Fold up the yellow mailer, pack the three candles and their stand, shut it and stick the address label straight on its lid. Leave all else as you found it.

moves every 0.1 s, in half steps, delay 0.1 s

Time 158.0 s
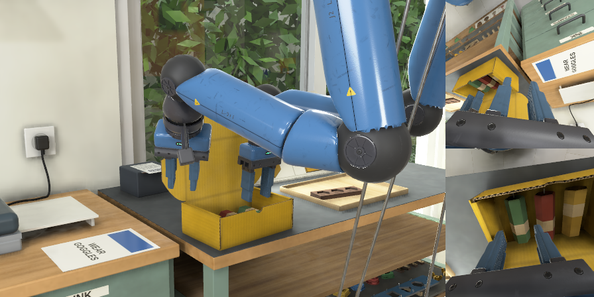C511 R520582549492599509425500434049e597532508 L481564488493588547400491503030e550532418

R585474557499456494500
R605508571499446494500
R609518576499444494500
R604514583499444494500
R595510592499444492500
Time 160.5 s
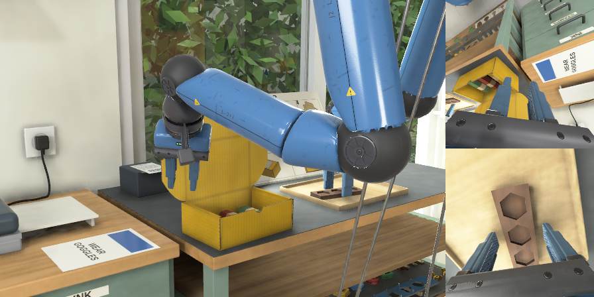C511 R579604609500600499542500409076e603527535 L481564488493588547401490503030e550532418

hold
R500500498500500500460
R500500500500500500460
R500500500500500500460
hold
R502500500500500500460
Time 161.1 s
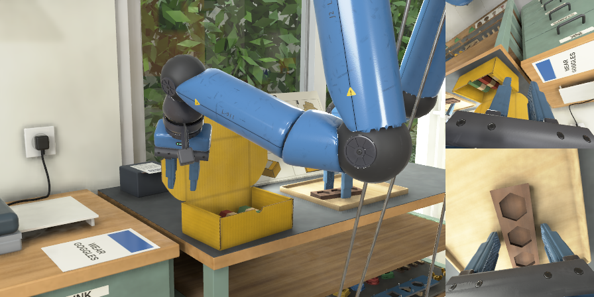C511 R579604609499600500542500409056e603527535 L481564488493588547401490503030e550532418

R502498500500500500460
R500498500500500500490
R500500500500500500490
R500490500500500500490
R500446500
R496402496
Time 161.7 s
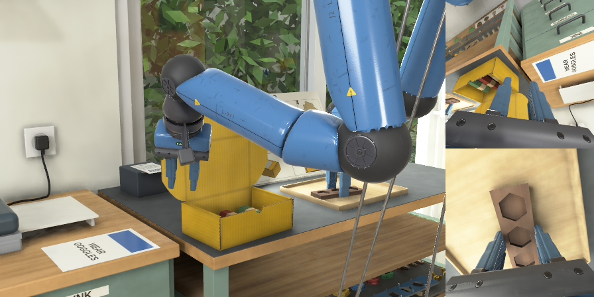C511 R580601609499600499542500409049e603527533 L481564488493588547401490503030e550532418

R483392478500498500500
R469406453500496498500
R448440429498494498500
R434474411498492500500
R429492401498492500500
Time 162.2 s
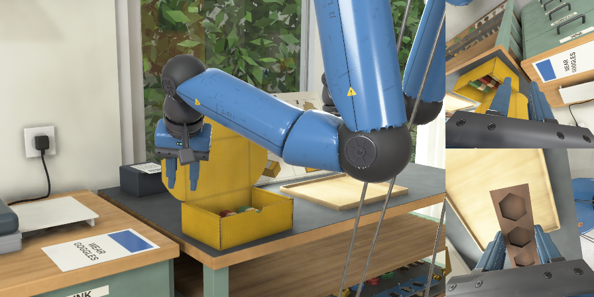C511 R571579597500600500545500411049e603531523 L481564488493588547401490503030e550532418

R426498400498492500500
R427500402498490502500
R425502404498490502500
R421502406498492500500
R415504411500492500500
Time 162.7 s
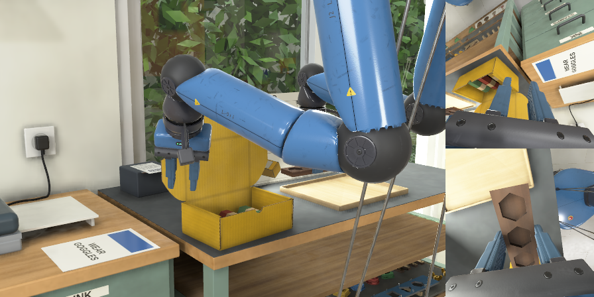C511 R550578571500600500552500415049e602533511 L481564488493588547401490503030e550532418

R410506416500490502500
R406506420498490502500
R407506422498492502500
R405506422498492500500
R403506422498490500500
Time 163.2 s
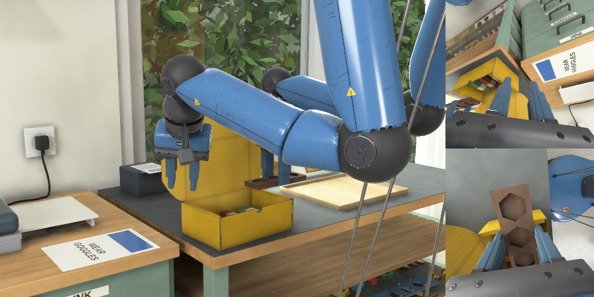C511 R525580548500600500559500419049e593532510 L481564488493588547401490503030e550532418

R411506425498490502500
R444504454
R480500484
hold
hold
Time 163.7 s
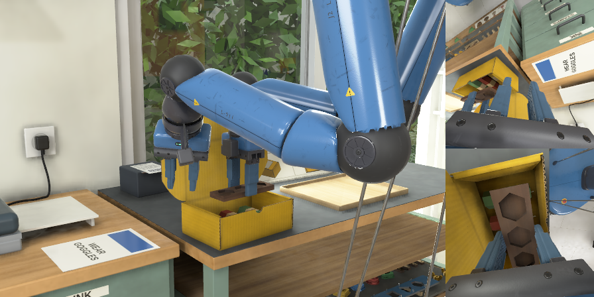C511 R510581536500600500563500422049e586530510 L481564488493588547400491503030e550532418

hold
hold
R498520500
R496542502
R498550502
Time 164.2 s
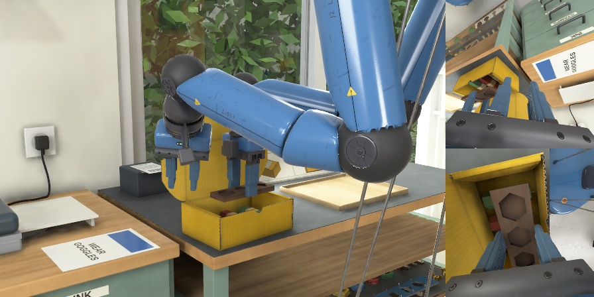C511 R510585536500600499563500422049e586529510 L481564488493588547401490503030e550532418

R500546502
R502538500
R500528500
R500514500
hold
